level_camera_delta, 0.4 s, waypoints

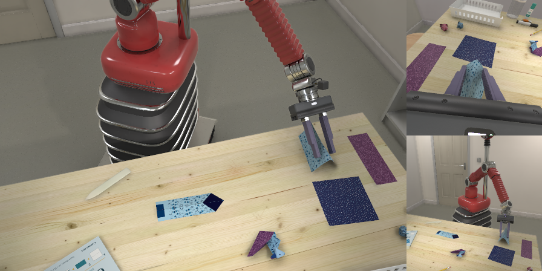R 376 917 702, 27 57 -77, -95 0 -32, 41. Camera 969, 0 77 64, 100 0 0

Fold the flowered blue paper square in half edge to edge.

R500500500500500500480
